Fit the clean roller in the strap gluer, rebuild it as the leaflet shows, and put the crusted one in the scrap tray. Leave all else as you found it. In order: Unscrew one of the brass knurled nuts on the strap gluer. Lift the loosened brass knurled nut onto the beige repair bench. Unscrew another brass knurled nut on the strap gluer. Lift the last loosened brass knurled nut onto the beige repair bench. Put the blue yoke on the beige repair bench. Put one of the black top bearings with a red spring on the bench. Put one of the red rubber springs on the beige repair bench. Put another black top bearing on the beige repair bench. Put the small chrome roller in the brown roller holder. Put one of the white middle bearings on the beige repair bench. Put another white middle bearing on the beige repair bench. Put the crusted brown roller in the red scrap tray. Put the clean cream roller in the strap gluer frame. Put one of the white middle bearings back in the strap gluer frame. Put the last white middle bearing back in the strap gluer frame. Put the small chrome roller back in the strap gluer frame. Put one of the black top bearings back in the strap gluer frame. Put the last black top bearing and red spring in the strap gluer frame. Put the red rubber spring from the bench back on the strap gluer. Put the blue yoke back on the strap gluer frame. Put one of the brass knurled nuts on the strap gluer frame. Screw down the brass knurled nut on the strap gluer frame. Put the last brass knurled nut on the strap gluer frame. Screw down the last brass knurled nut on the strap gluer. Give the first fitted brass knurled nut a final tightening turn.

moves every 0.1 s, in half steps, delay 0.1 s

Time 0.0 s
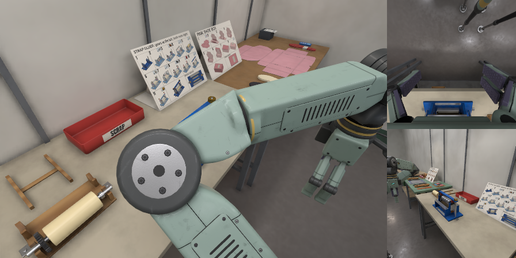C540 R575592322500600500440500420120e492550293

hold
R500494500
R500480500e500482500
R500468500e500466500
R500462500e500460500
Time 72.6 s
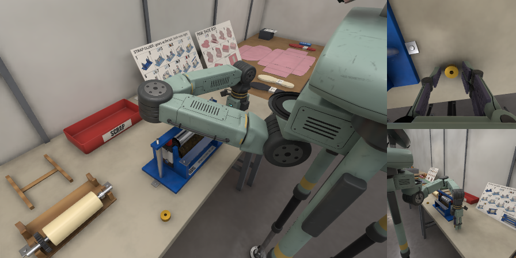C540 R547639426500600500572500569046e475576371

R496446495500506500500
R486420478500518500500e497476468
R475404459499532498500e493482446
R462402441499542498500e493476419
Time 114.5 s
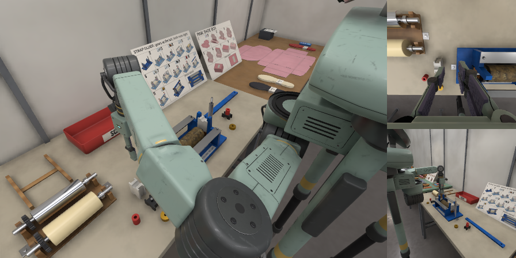C540 R467603362499600500559501581030e508558283

R581450584500500497500
R589454581e468472545
R593460581e460484551
R594466582e453488561
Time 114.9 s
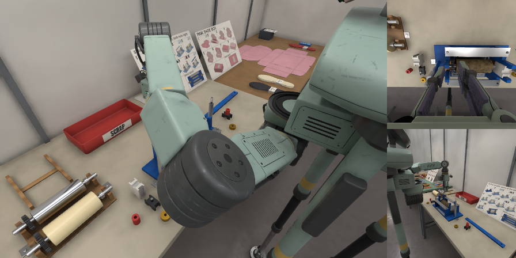C540 R483593379500600500559500581030e502550294

R594476582e451486572
R593486583e449488584
R585502579e452492587
R570520570e455502584
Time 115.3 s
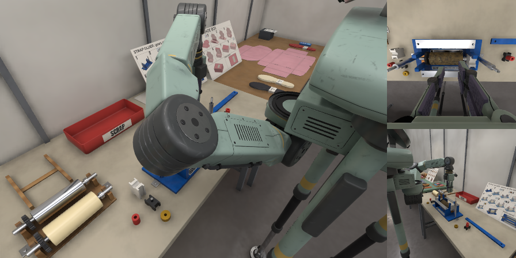C540 R504589397500600500559501581030e491546312

R548540549e457524566
R524554527502500499500e470532534
R509558513
R502554503
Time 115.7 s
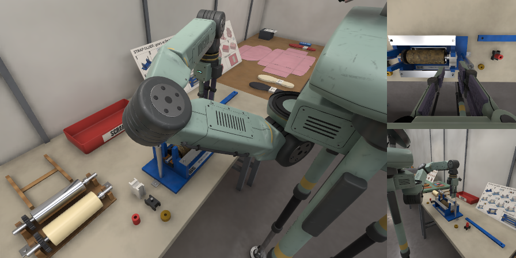C540 R513598406500600499559501581030e485551322

R500552500
R500552500
R500548500
R500542500
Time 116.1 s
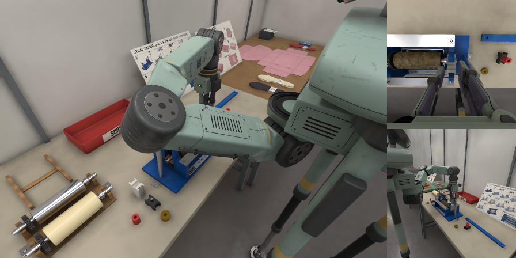C540 R513610406500600500559500581030e483555321

R500524500
R499510498500500500486
hold
hold
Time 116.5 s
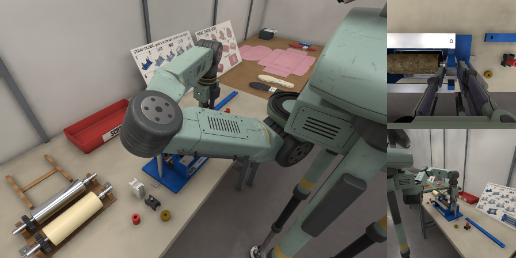C540 R513614406500600500559500581025e482556321

hold
hold
hold
hold
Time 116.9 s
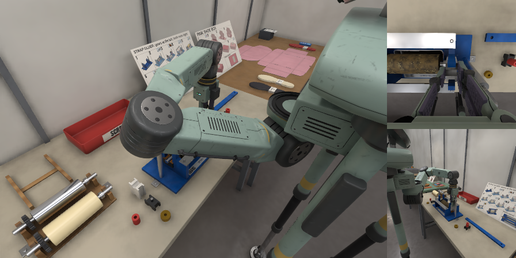C540 R513614406500600500559500581024e482556321

hold
R500476500
R500450500
R500434500
R501428502500500500500
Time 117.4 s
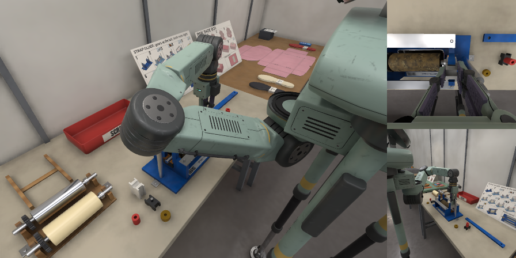C540 R513607406500600500559500581024e484552321

R501422502e509476509
R505418506
R515412524
R527416544e494470571
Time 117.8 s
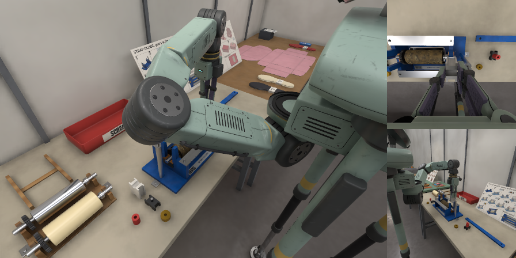C540 R514589407500600500559500581024e487545324

R539444563e487484594
R544484574e483500606
R544532572e482512595
R539572563e477536584
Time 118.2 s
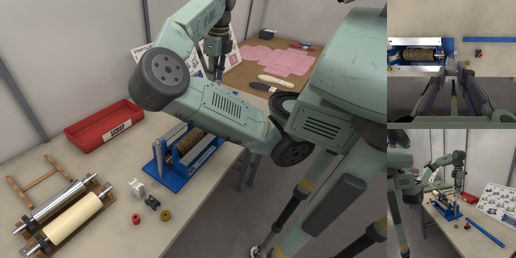C540 R522581421500600499559500581024e483544346

R529600553e472558570
R522614544e477558554
R515618534e483550537
R510616525e486546528
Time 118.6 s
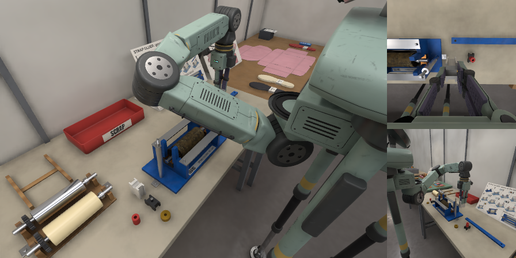C540 R528603433500600499559501581024e478555359

R509606516e487542519
R505592511e489538515
R504570505
R501550502
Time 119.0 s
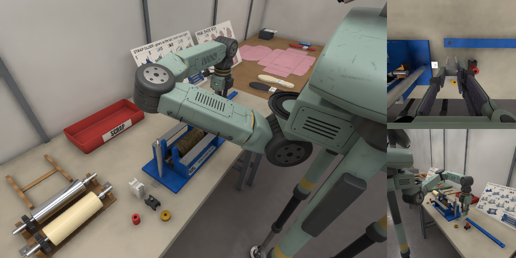C540 R529624436500600500559500581024e476563363

R500526500
hold
R499502498
hold
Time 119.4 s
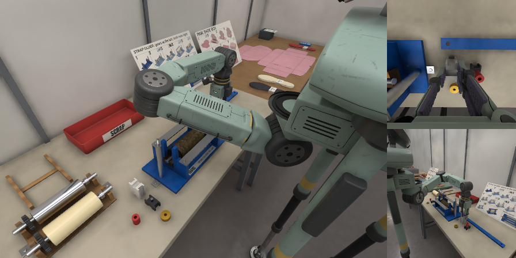C540 R530629436500600500559500581024e476565363

hold
hold
R500500500500500500514
hold
hold
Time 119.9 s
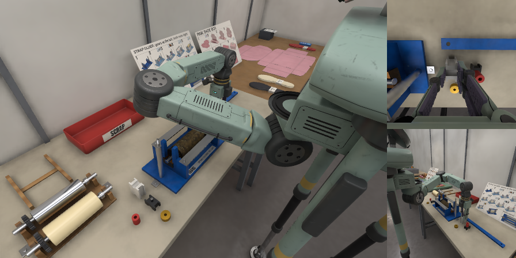C540 R529629436500600500559500581025e476565363

hold
hold
hold
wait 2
R500476500500502500523
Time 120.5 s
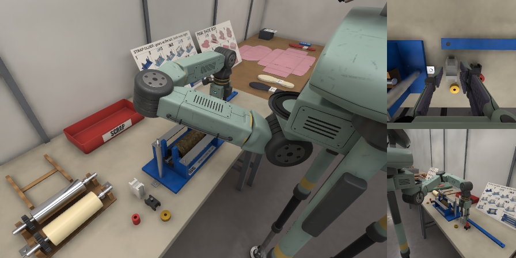C540 R529629436500600500559500581038e476565363

R496452498500504500500
R475434493500516500500
R452426488500530500500
R428430476500542500500
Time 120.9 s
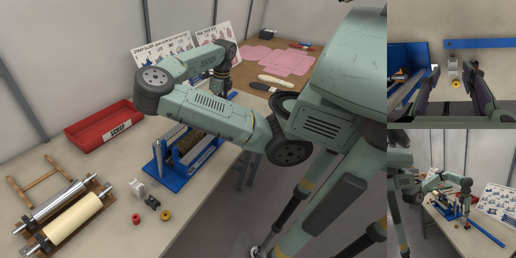C540 R526618435500600500566500575057e476561358

R411442463500554500500e491522433
R407454447500564500500e498510415
R411462431498574501500e507496404
R430470410498582501500e516492389
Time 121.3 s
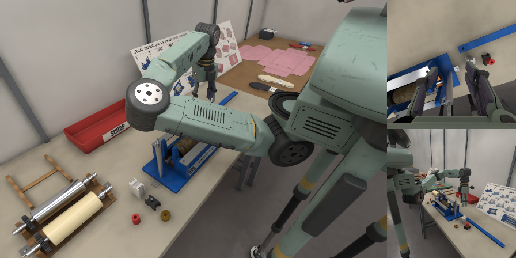C540 R507606425501600501591499541061e476563339

R454482395498586501500e526494380
R475498384498586501500e539494370
R491514383498582501500e549500370
R496532396500570500500e551514384
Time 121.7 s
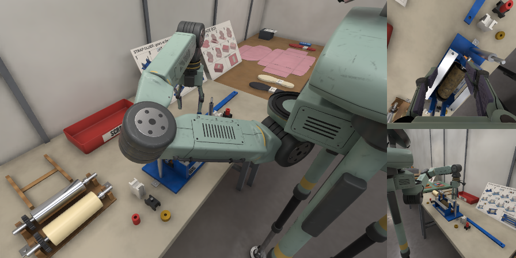C540 R498604402500600501597500478061e484562311

R499546417499558498500e549516408
R500554446497540500500e533520439
R500552476498522501500
R500554493499510498500
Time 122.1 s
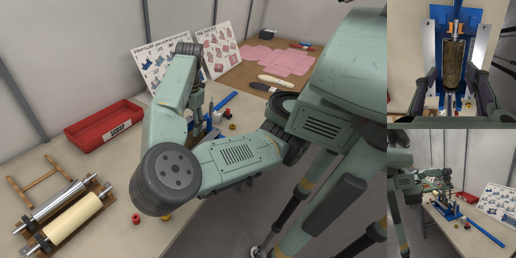C540 R498613387500600501582501443061e491568297

R499550498
R500544500
R500536500500500503500
R500522500
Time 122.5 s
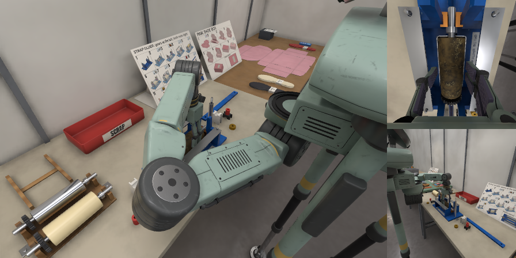C540 R498624386501600500581500441061e490573296

R500510500500500500484
hold
hold
hold
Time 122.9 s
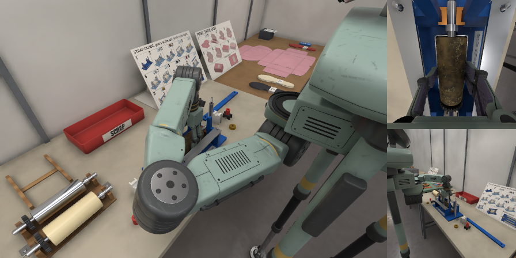C540 R498626386500600500581500441055e490573296

hold
hold
hold
hold
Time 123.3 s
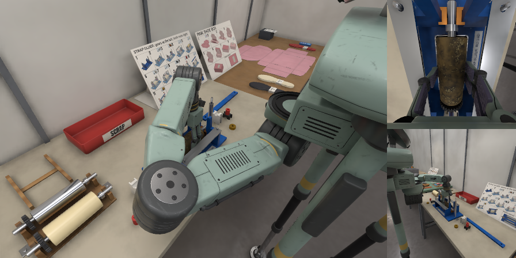C540 R498626386500600500581500441055e490573296

R501476502
R501452502
R500430500
R499418498
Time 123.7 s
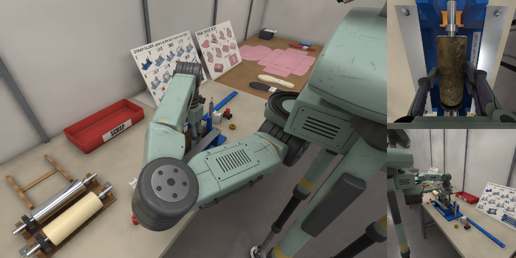C540 R498620386500600500581500441055e491569297

R500416500
R498422501
R492422503
R485428506501500502500
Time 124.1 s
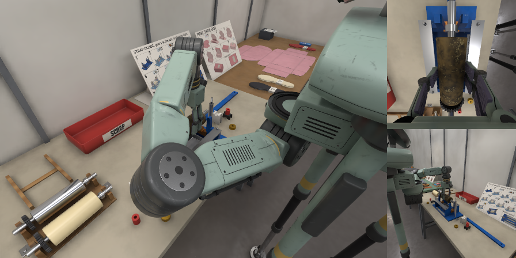C540 R498603386500600500581500441055e492561299

R459444518502500503500
R432464529504500505500
R414488538505500506500
R407508538506500508500
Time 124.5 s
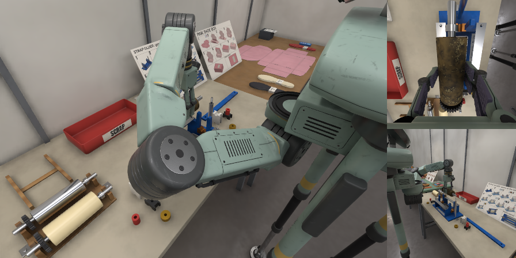C540 R487593391498600502581503441055e489559304

R407520538
R408522537504500505500
R407524538502500506500
R408526537
